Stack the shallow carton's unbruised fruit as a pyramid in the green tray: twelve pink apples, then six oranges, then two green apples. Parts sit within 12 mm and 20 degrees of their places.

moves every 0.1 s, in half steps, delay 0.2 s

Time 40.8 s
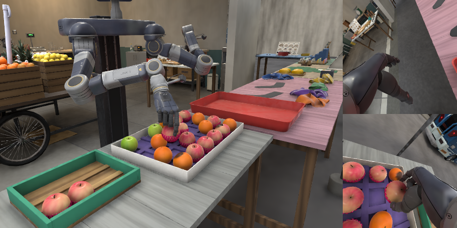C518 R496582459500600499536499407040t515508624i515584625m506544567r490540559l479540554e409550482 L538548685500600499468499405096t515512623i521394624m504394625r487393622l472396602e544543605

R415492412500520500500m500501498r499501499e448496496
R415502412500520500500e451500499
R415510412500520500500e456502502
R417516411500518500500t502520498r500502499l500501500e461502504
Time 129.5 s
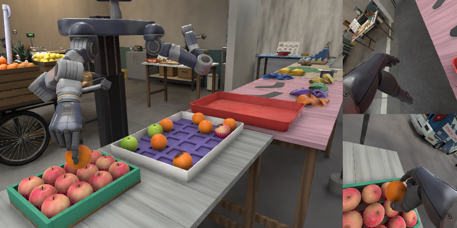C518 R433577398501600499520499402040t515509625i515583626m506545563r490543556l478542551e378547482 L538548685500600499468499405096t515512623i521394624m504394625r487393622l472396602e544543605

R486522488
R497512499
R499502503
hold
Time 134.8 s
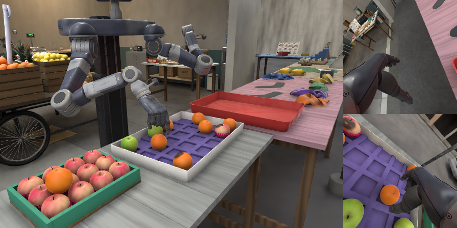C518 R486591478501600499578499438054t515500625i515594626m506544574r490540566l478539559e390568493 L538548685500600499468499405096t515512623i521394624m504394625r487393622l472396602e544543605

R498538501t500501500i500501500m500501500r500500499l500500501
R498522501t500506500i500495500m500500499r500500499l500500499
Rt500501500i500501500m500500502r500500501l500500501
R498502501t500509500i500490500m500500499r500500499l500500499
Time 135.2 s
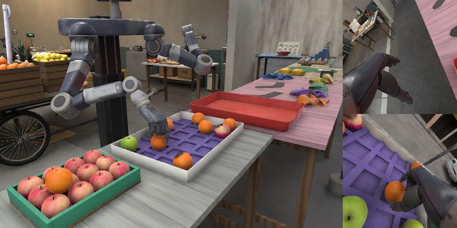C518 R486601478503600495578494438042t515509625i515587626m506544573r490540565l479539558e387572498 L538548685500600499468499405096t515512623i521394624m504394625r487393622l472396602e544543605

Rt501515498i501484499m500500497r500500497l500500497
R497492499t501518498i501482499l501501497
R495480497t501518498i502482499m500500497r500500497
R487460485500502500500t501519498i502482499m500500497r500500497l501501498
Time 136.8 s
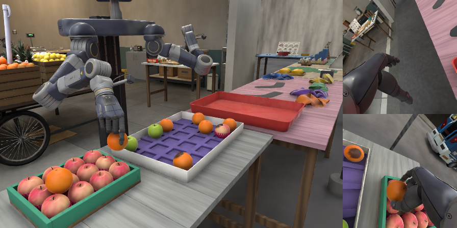C518 R453579430501600499545498411038t515512624i515585625m506545563r490542557l478542551e376558488 L538548685500600499468499405096t515512623i521394624m504394625r487393622l472396602e544543605

R439512417501518502500
R456522441501512502500
R477526468498506501500
R492520488
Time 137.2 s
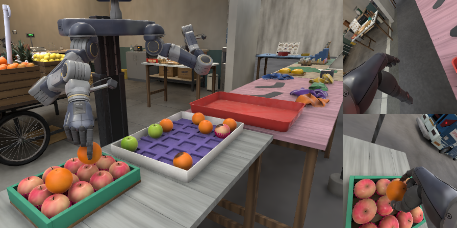C518 R438580408500600501528500404038t515512624i515585626m506545563r490543556l478542550e375552485 L538548685500600499468499405096t515512623i521394624m504394625r487393622l472396602e544543605

hold
hold
hold
R499506504
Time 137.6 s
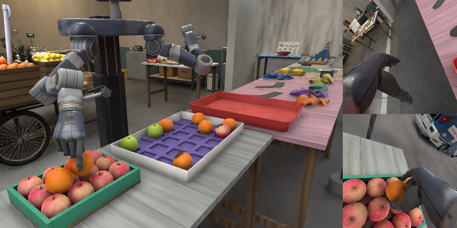C518 R435584404500600500526500403038t515512624i515585626m506545563r490543556l478542550e376553485 L538548685500600499468499405096t515512623i521394624m504394625r487393622l472396602e544543605

R502512508
R502514506
R499514504t501514499i501486500
R499510503t500505500i500495500
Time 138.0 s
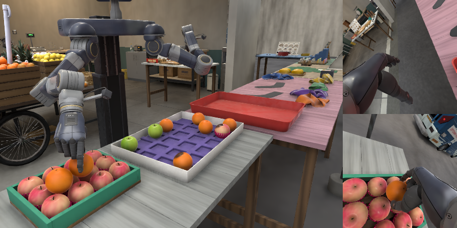C518 R435585404500600500526500403038t515512624i515585626m506545563r490543556l478542550e376554486 L538548685500600499468499405096t515512623i521394624m504394625r487393622l472396602e544543605

R499504503t500499500i500501500
Rt500498500i500502500
Rt500497500i500503500
R499486503t500497500i500503500
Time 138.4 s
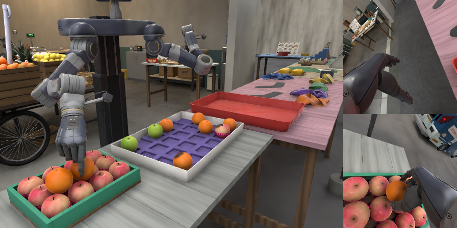C518 R435588404500600500526500403040t515511625i515587626m506545563r490543556l478542550e376555486 L538548685500600499468499405096t515512623i521394624m504394625r487393622l472396602e544543605

R502472506t500494500i500505500m500500501r500500501l500500501
R509450520500496500500t500492500i500505500m500499505r500500503l500498504e493480492
R517436541500488500500t500493500i500503500m500500506r500499503l501497504
R532452574500478500500m500500506r500498506l501499503
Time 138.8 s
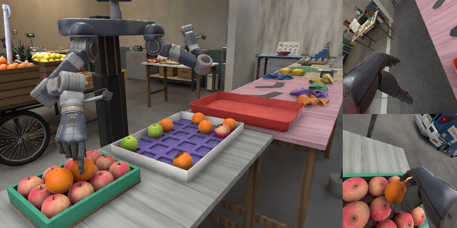C518 R435586405500600500526500403045t515508625i515590626m506545563r490543556l478542550e376554486 L538548685500600499468499405096t515512623i521394624m504394625r487393622l472396602e544543605

R548478602502470499500m500500506r500499504l501498503
R555500617502464499500m500499505r500500504l501498503e488528521
R555512619500460500500m500499504r500500502l501499503e488528523
R555518619502456499500r500500502e495530523
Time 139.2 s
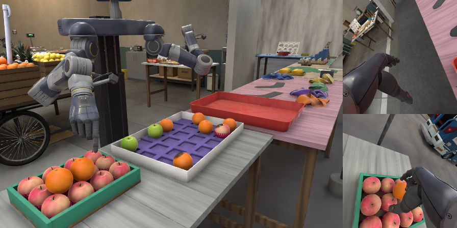C518 R443576420500600500540500408054t515500625i515594626m506544570r490541562l478540555e373555487 L538548685500600499468499405096t515512623i521394624m504394625r487393622l472396602e544543605

R555518619502454499500r500500502e500528521
R554518619502452499500l500500501e504524518
R555516619502450499500r500499501e509520514
R555516617500450500500r500499501l500500501e516516510
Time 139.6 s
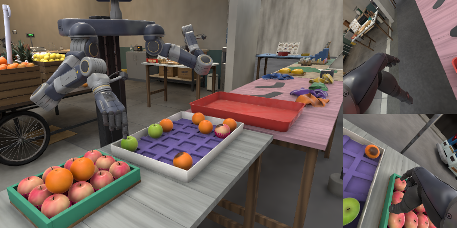C518 R455579445500600499567499426054t515500625i515594626m506543574r490541565l479538558e371561492 L538548685500600499468499405096t515512623i521394624m504394625r487393622l472396602e544543605

R555516617500450500500l500501501e520514504
R555516617502450499500e527510500
R555514617502452499500e532508496
R555514617502454499500e539506491
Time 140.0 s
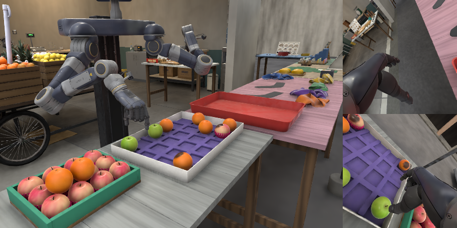C518 R465582468500600499587499452054t515500625i515594626m506543574r490540566l479538559e374565495 L538548685500600499468499405096t515512623i521394624m504394625r487393622l472396602e544543605

R553516617502456499500e547506491
R553516617500460500500e556504490
R554514613500464500500e562502490
R548512602502470499500e563502492
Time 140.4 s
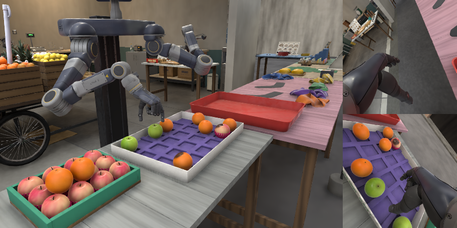C518 R479586497500600500600500490054t515500625i515594626m506543574r490540566l478539560e382566493 L538548685500600499468499405096t515512623i521394624m504394625r487393622l472396602e544543605

R539512586502478499500e556502497
R526508561499488498500
R514502536
R505500515
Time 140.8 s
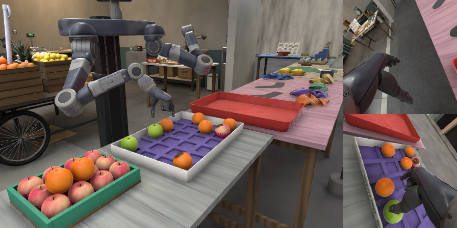C518 R490589519499600500599501513054t515500625i515594626m506543574r490540566l478539560e396567492 L538548685500600499468499405096t515512623i521394624m504394625r487393622l472396602e544543605

R499500504
hold
hold
hold
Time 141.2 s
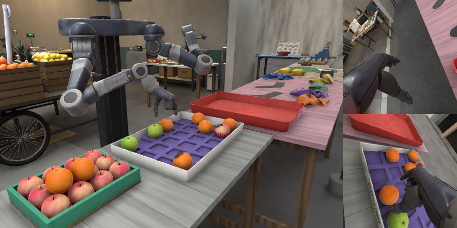C518 R492590524500600500599500515054t515500625i515594626m506543574r490540566l478539560e399567492 L538548685500600499468499405096t515512623i521394624m504394625r487393622l472396602e544543605

hold
R496498499
hold
R496500499
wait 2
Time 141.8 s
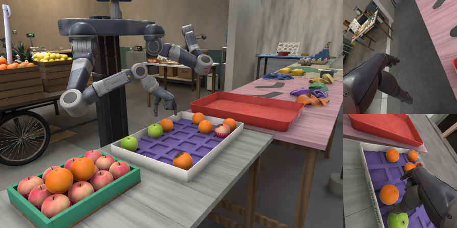C518 R492590524500600500599500515054t515500625i515594626m506543574r490540566l478539560e399567492 L538548685500600499468499405096t515512623i521394624m504394625r487393622l472396602e544543605

hold
R500504500501500504500t500501500i500499500
R502512499500500506500t500508501i500493501m500500499r500500499l500500499
R504522501500500513500t500502500i500499500m500501500r500501500l501500500
R504534501501500516500t500508500i500492500m500500498r500500498l501500499
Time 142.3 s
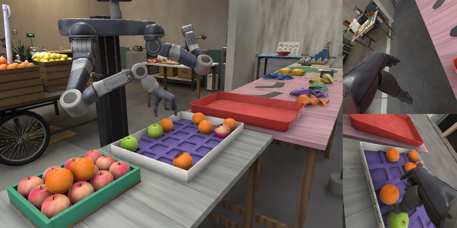C518 R492590524499600500599501515053t515500625i515593626m506543574r490540566l478539560e399567492 L538548685500600499468499405096t515512623i521394624m504394625r487393622l472396602e544543605

R500540500500500513500t500499500i500502500m500500501r500500501l501500500
R496542501500500506500t500507500i500493500m500500499r500500499l500500499
R496532501t500495499i500504499m500500501r500500501l500500501
R496520499t500500499i500501499
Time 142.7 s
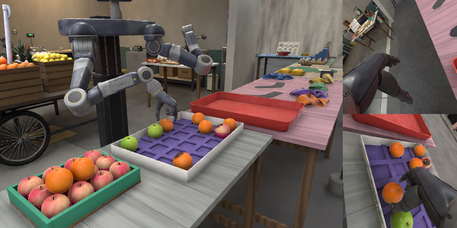C518 R493596524490599500598510515045t515506625i515587626m506544573r490540565l479539559e403567492 L538548685500600499468499405096t515512623i521394624m504394625r487393622l472396602e544543605

Rt500500499i500501500
R498502501t500510500i500491500m500500498r500500498l500500499
Rt501517500i501484500m500500497r500500497l500500497
Rt501518499i501483499m500500497r500500497l501500497
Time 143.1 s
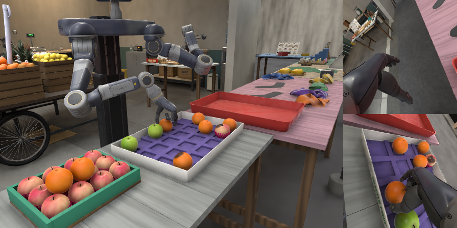C518 R492602524488599500598512515047t515505624i515589626m506543574r490540566l479539560e402569494 L538548685500600499468499405096t515512623i521394624m504394625r487393622l472396602e544543605

Rt501520498i502481498m500500497r500500497l501501497
R496496501i501481498m500500497r500500497
R496486499t500519498i501481498m500500497r500500497l500500498
R497470497m500500497r500500497l500500498e508484487
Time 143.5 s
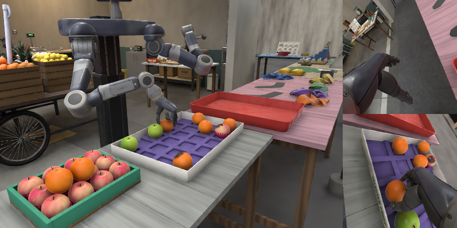C518 R492603524488599500598512515040t516510624i515585626m506544571r490540563l479539556e402569494 L538548685500600499468499405096t515512623i521394624m504394625r487393622l472396602e544543605

R496444493500504500500t501519498m500500497l500500498e514474479
R491422486499510498500m500500497r500501497l500501498e515468474
R483408466499518498500e506464473
R471404444497526499500m500501498l500501498e493462471
